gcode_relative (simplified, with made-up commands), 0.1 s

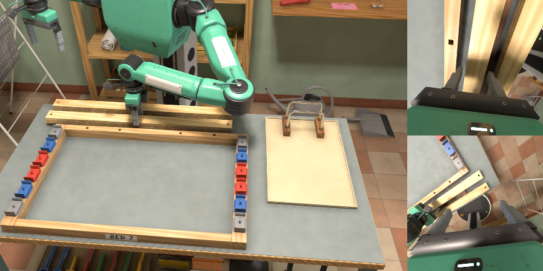R 487 -121 321, 0 0 -100, 0 -100 0, 110. L 407 157 53, 0 0 -100, -92 -38 0, 57. Base. Camera 1377 935 1012, -67 -35 -65, -46 89 0

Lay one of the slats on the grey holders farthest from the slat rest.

T2 G91 G1 X-0.1 Y0.2 Z-0.4
